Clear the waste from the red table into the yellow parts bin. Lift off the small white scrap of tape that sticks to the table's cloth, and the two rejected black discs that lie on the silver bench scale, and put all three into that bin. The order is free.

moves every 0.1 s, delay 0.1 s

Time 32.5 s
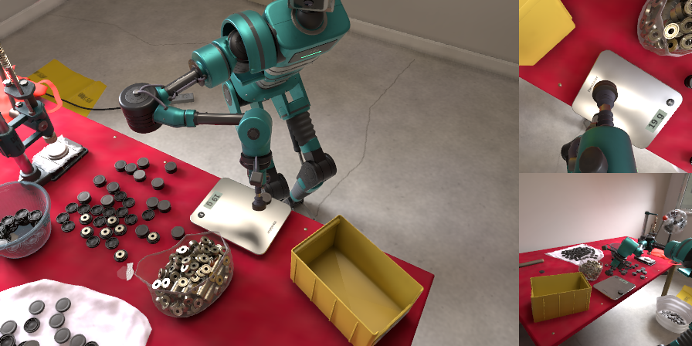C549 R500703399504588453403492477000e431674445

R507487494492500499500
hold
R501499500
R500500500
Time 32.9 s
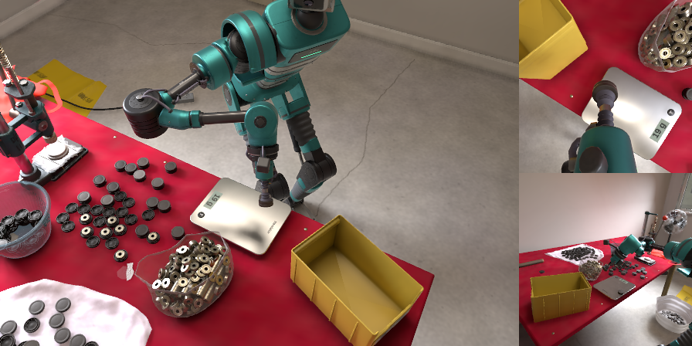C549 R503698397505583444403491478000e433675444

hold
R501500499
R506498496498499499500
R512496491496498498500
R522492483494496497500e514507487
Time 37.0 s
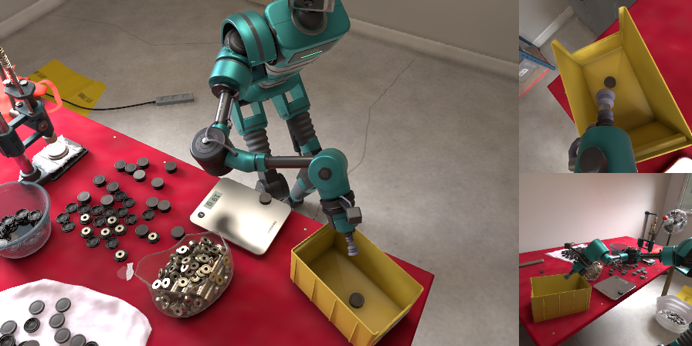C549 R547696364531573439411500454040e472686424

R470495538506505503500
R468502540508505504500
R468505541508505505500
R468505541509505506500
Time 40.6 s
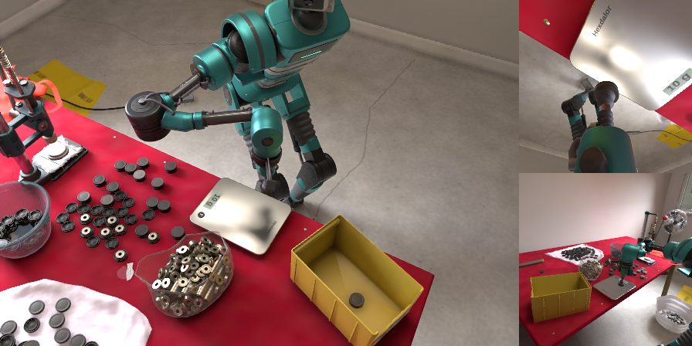C549 R504712420501600494405500469000e434676443

R513465482487500497500
R510474485489500497500
R506484491493500498500
R503493496496500500500
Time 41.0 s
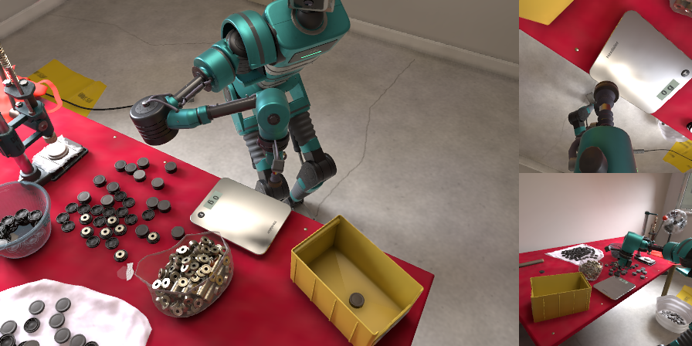C549 R509698413505597478405498469000e439675438

R501498498
R501500500500500500500
hold
R500500499
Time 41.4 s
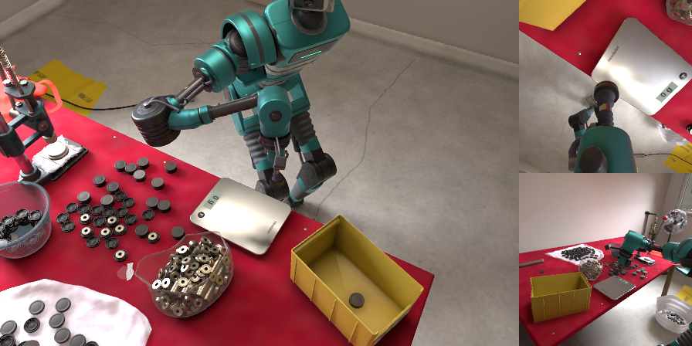C549 R510698413505597476405497469000e439675438

R503499495497499499500
R508497491493499497500
R513495485489498496500
R516493479485498495500
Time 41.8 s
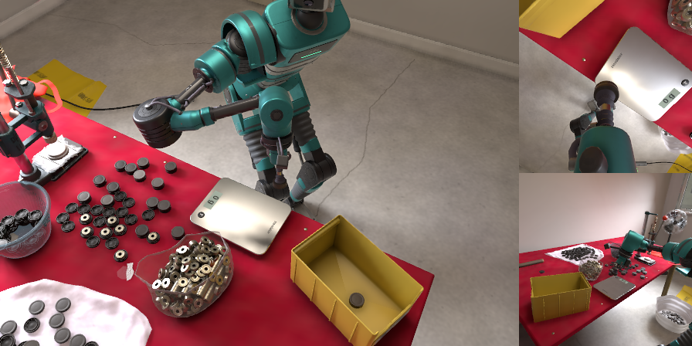C549 R513696408509594467405498468000e441677437

R518492476483497494500
R519492475483497494500
R522492473484497494500
R525492469484496494500
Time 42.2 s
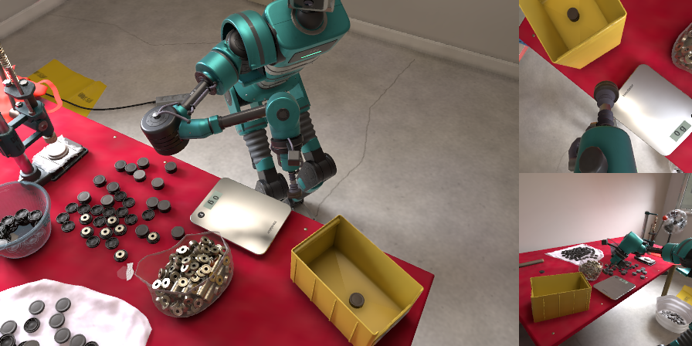C549 R522693397518582446407498464000e446681434

R528493464486495494500
R531495461489495495500e522508489
R532497460493495496500
R532499460496495497500
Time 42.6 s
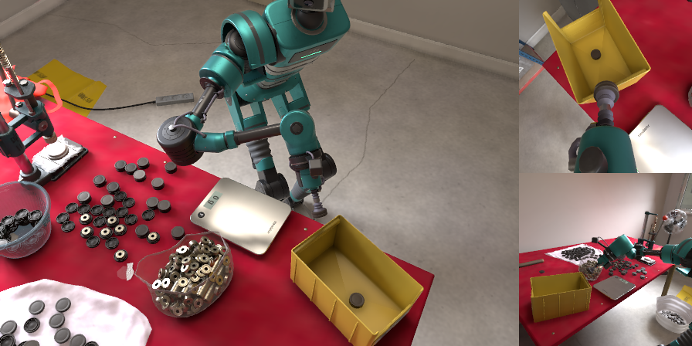C549 R533691383527572436409498459000e453684430

R532501459498495497500
R531503460499495498500
R528512464501496500500
R524521468504497501500
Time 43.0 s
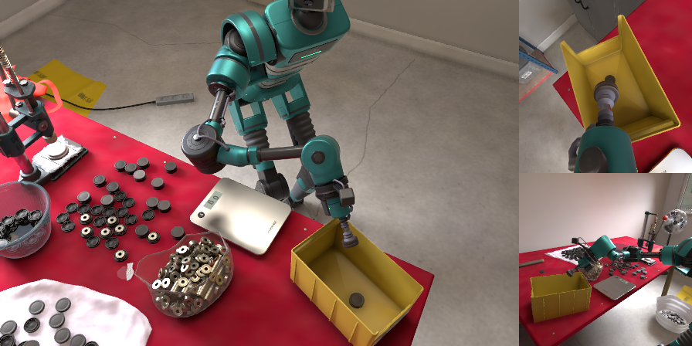C549 R548693363534570437412499452000e472685424

R517529475506498502500
R511535482506499503500
R509538486507500503500
R508538487507500504500
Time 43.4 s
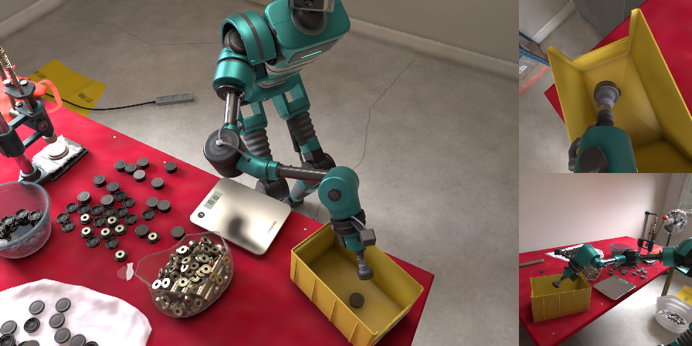C549 R554707354532577445413500450000e483688423

R507537488507500504500
R507536489507500504500
R506530490506500503500
R505523492505500503500
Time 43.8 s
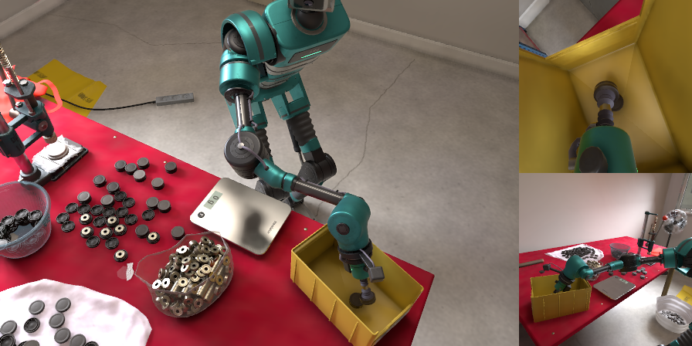C549 R557723349528584453414500450000e495689423

R503517494503500502500
R503513496502500501530
R501507498
hold
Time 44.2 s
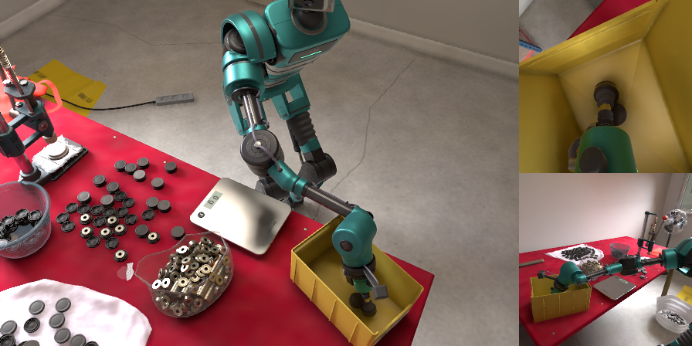C549 R558729347526586457414501450000e502689424

hold
hold
hold
hold
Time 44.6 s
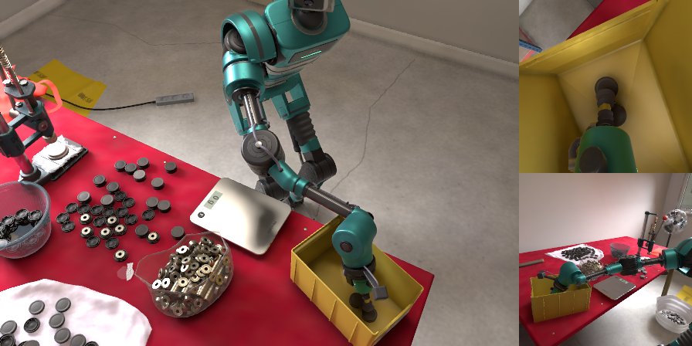C549 R558729347526586456414501450040e502689424

hold
R499493502499500500500
R497484505497500499500
R495475508495500497500
R494469511494500496500
R493467512494500497500
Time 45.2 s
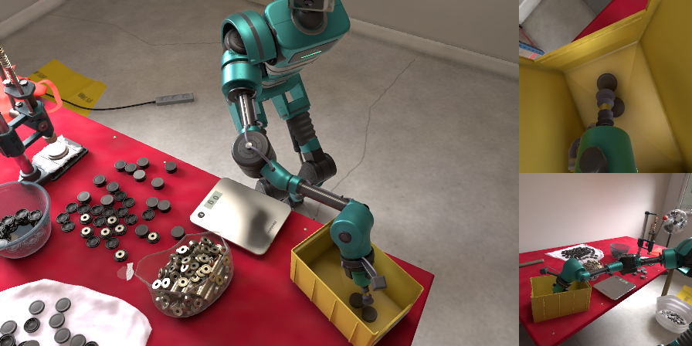C549 R557720350528583452413500450040e491689423

R493466511494500496500
R494466511494500496500
R493466511494500496500
R490465512493501496500
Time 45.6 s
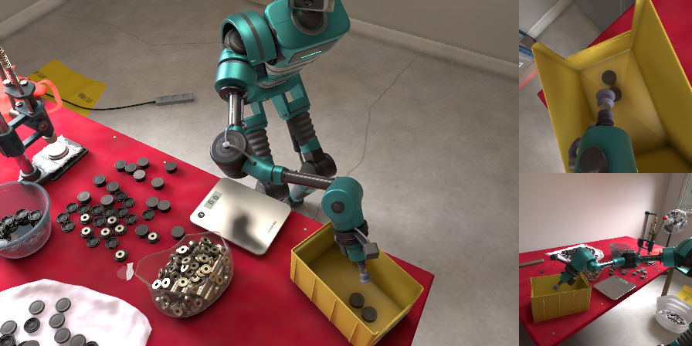C549 R554705355533576444413500450040e481687423

R484467512494502497500
R473473511496504498500
R463480510497506498500
R454489508499508499500e461493509
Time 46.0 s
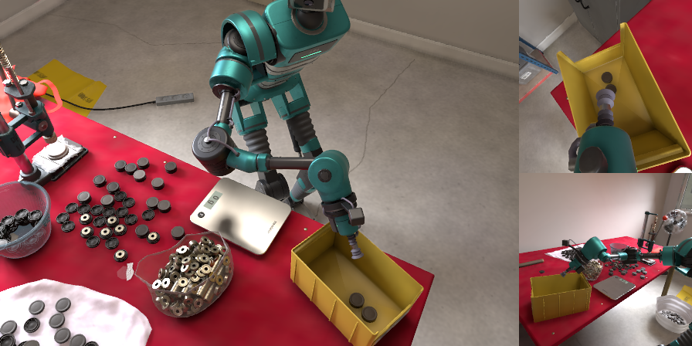C549 R547693360533570437412500453040e473685424

R449497506501509500500
R448499505502510500500
R448499505502510500500
R448500505502510500500
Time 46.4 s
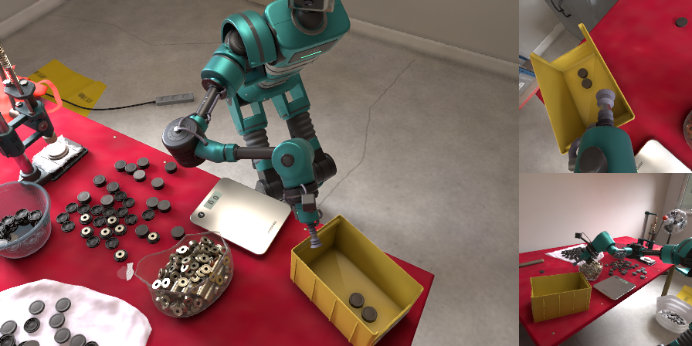C549 R525690363525570433406501465040e455683429

R447500506502510501500
R447500506502510501500
R448499505502510500500
R448499505502510500500
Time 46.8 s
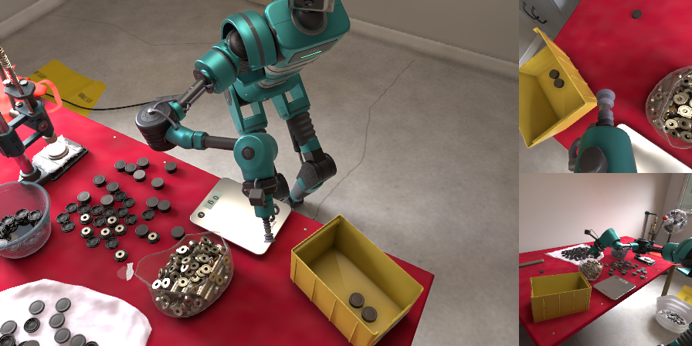C549 R502690366515571431402501480040e439678438

R448500506502510501500
R448499506502510501500
R448499505502510500500
R447500505502510500500
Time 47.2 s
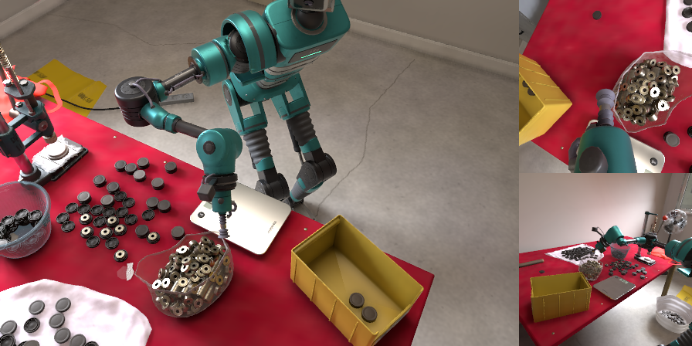C549 R476689368503573432400501497040e424666454

R447500506502510500500
R447499506501510500500e488481526
R448500505502510501500e491486522
R448502505503510500500e493489519
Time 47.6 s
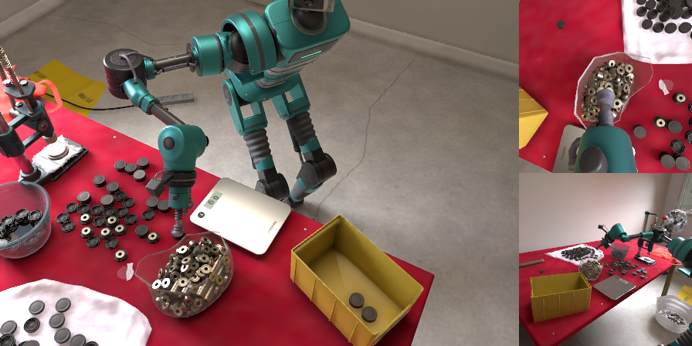C549 R455689371494575434401501511040e420658463

R449506506504509500500
R454516505508508499500
R460526504512507498500
R471534503515504497500
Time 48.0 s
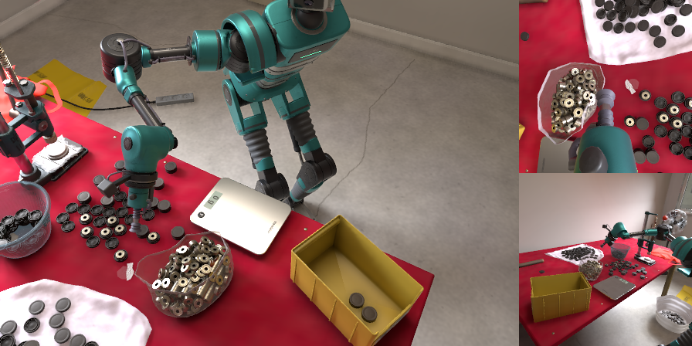C549 R433693373486580441403500524040e418654469

R480539503517502496500
R487541502517501495500
R491539501516500496500
R494530501512500497500
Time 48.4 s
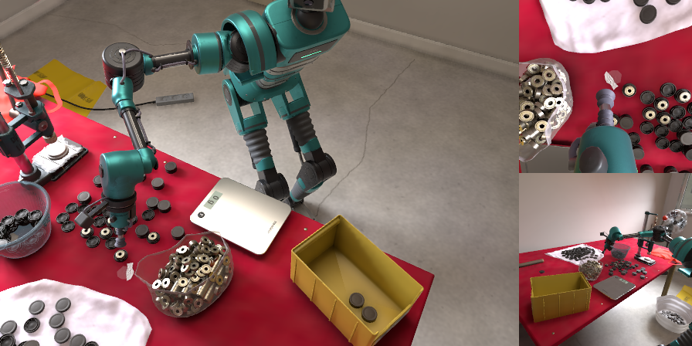C549 R422711374490593465404500528040e421660461

R496519500508500498500
R498509500
hold
hold
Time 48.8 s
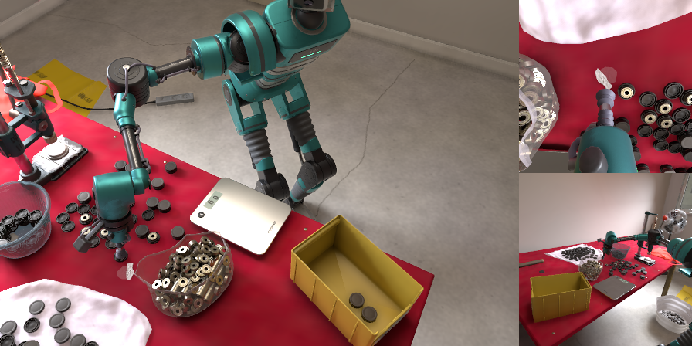C549 R421719374493597475404500528040e422663458

hold
R500505499503501499500
R499513497506501498460
R498522495509500497500
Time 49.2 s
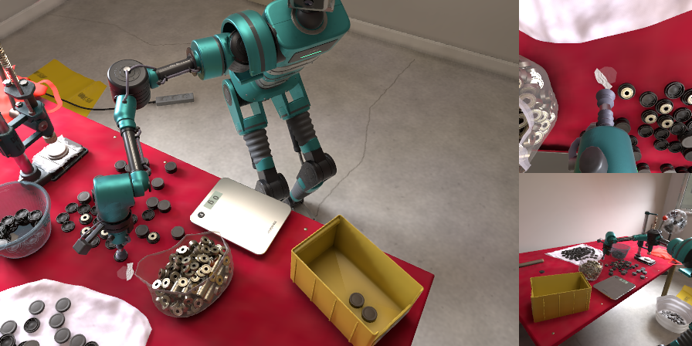C549 R421720374493597478404500529040e422664457

R498529495511500497500
R499528496510500497500
R500522497506500498500
R500516499
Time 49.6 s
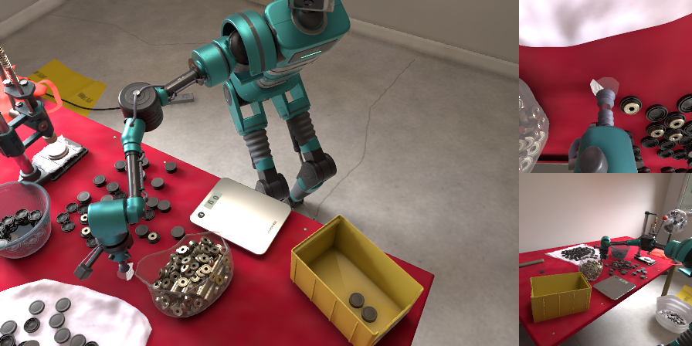C549 R420733372499600493404501529000e430675447

R499511500
hold
R500504500
hold
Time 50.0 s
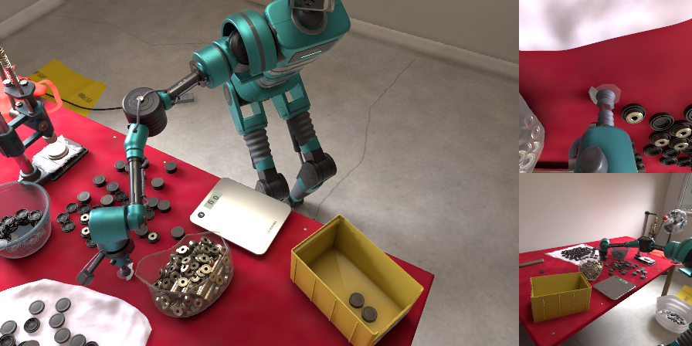C549 R420735372498600493404500529000e431676446

hold
R500500500
R500496500
R500489500498500501500
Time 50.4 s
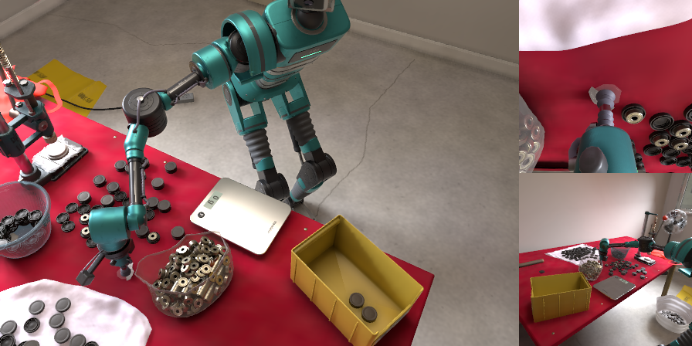C549 R420735372498600493404500529000e431676446

R500483500496500502500
R500476500492500503500
R500469500487500503500
R500466501484500504500
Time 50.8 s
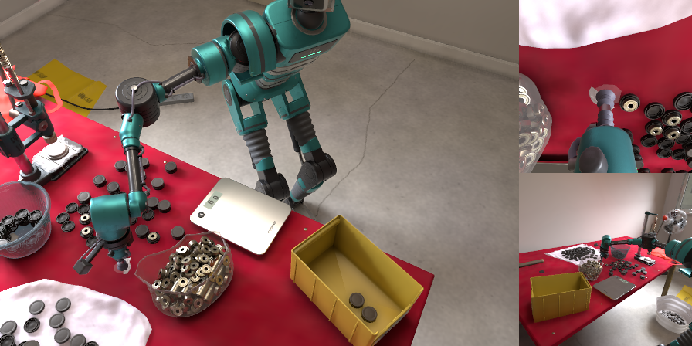C549 R420724372494598481404500529000e425668453

R500468500484500504500
R500470500484500504500e488480523
R500471500484500505500
R500471500484500505500
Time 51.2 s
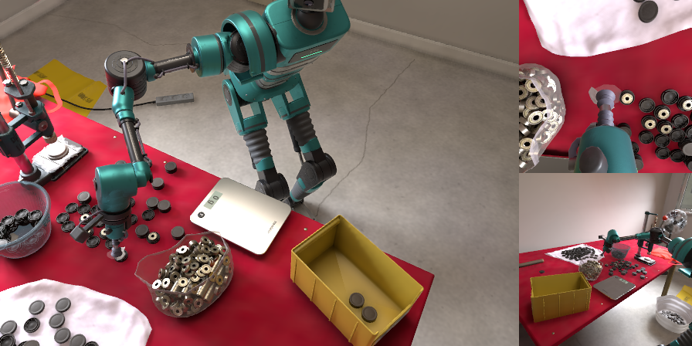C549 R420710372487590457404500529000e420658463

R500473500485499504500
R500479500488499503500
R500485500492500502500
R500493500496500501500
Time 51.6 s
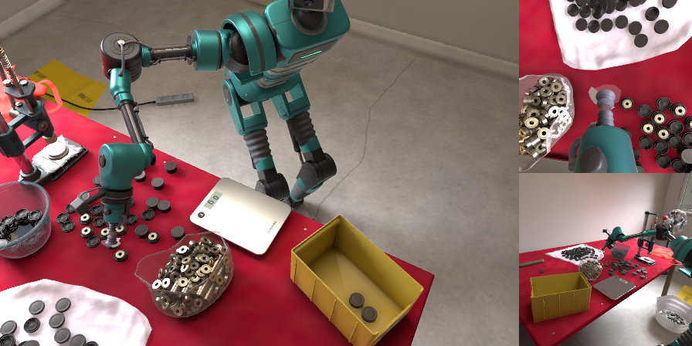C549 R420701372483580443404500528000e418653469

hold
hold
R507498499500499501500
R518496498499497502500
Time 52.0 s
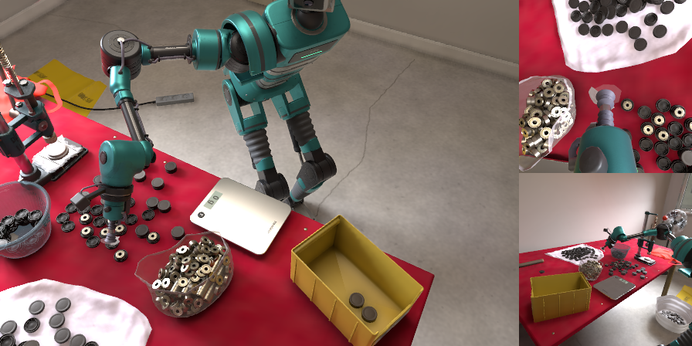C549 R421700372483579441404500528000e418653470

R532494497498495503500
R544491496497493504500
R551489496497491505500
R553489496497491505500
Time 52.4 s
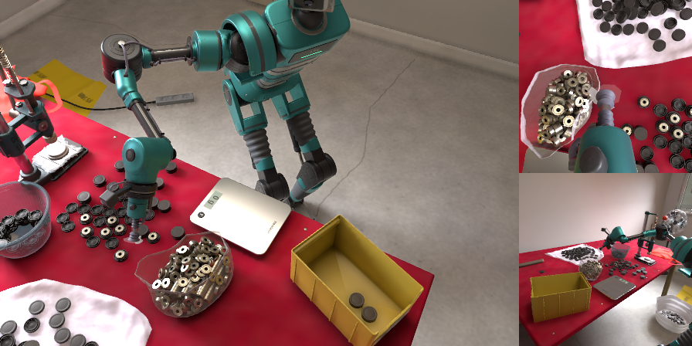C549 R439696370484575436402494518000e419655466

R553489496497491505500
R553490496498491504500
R553492496498490503500
R553494495498490502500
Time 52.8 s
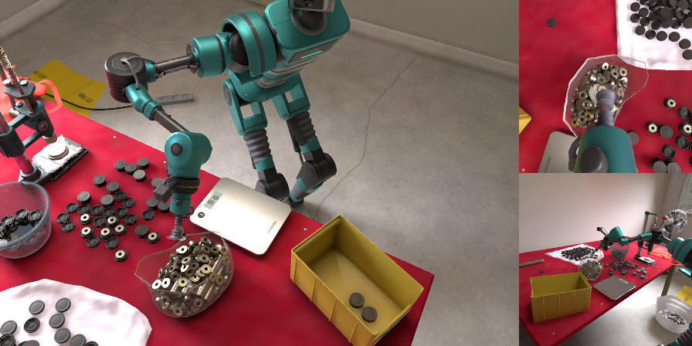C549 R463692369489572432401489504000e423663457

R553495495498489500500
R554497496499488498500e520523474
R554499496499488497500e523519474
R554500496499488497500
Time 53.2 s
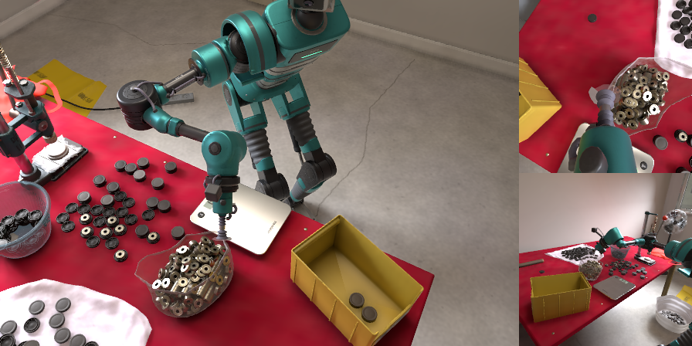C549 R486690367502571429401490487000e432673445

R554500496500488497500
R554500496500488496500
R554500496500488496500
R554500495500487496500
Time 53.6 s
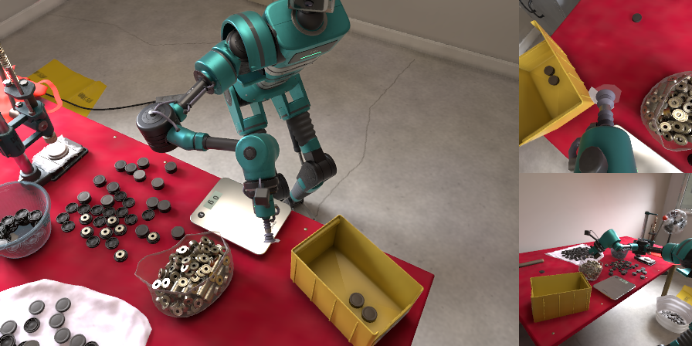C549 R511690365518570431405495469000e445681434

R553502495500488497500
R551505494500489497500
R545514491502491498500
R536524488504493500500
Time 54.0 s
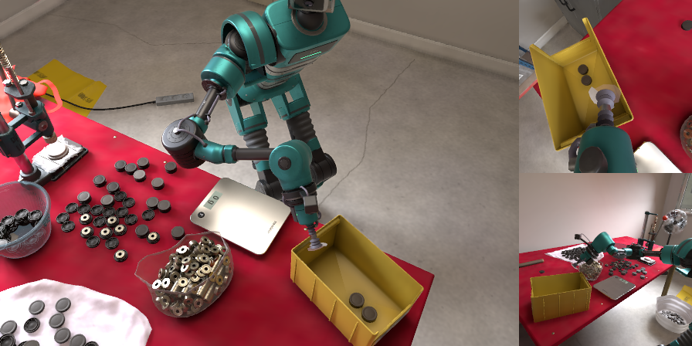C549 R533693362532571437411499454000e460686427

R525532486506496502500
R515535484506498503500
R511537483506499504500
R510538484507500504500
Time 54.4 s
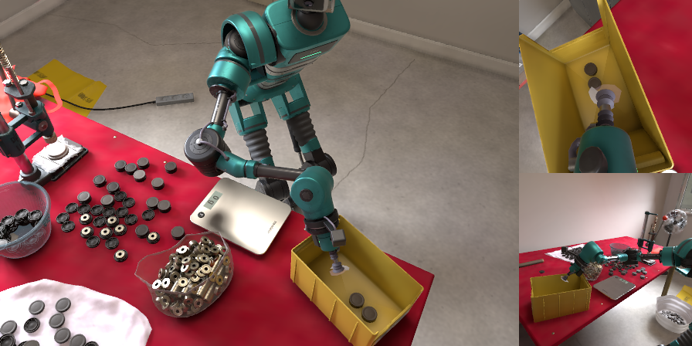C549 R541708355532578445413500450000e472689425

R509538484507501504500
R508536484506500504500
R507531487506500504500
R506524490504500503500
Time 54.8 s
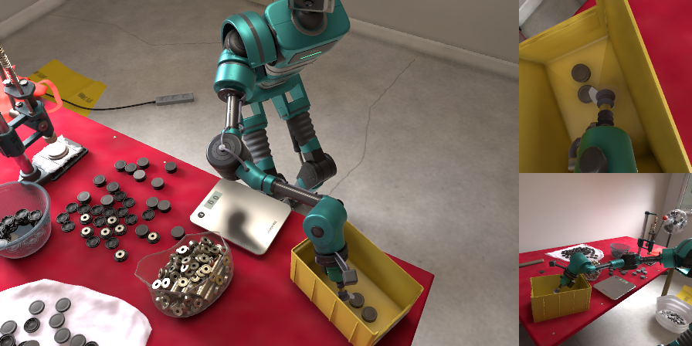C549 R545723349527584453413500450000e482691424

R505518493503500502500
R503513494502500501530
R501507497
R500502499
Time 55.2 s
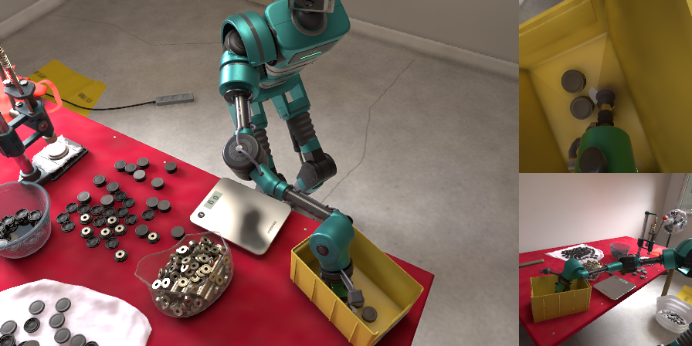C549 R546730345525587457413500450040e492691424

hold
hold
hold
R499494503
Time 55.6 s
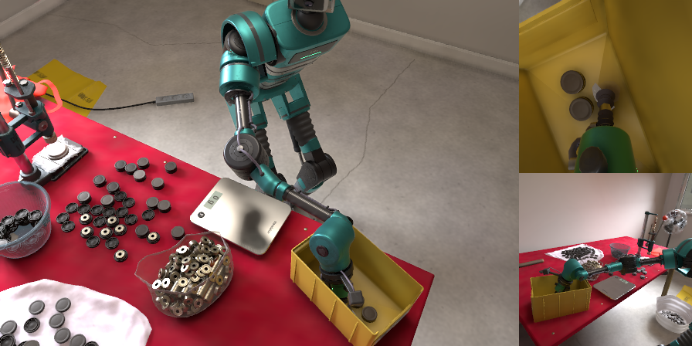C549 R546730345525587457413500450040e492691424

R497487506498500499500
R494478509496500497500
R492472512495500497500
R492469514494500497500
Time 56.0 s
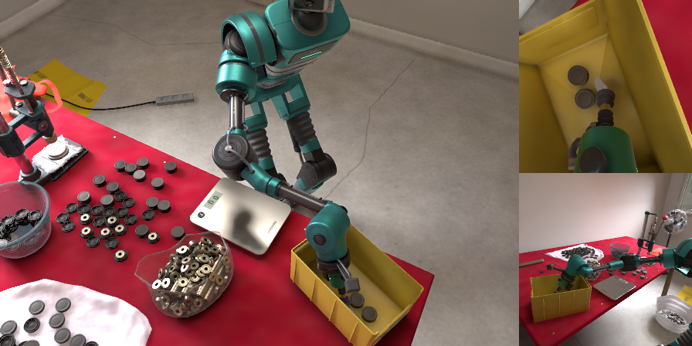C549 R544721349528583452413500450040e482691424

R493469514494500497500
R493468514495500496500
R492468514495500496500
R492469514494500497500
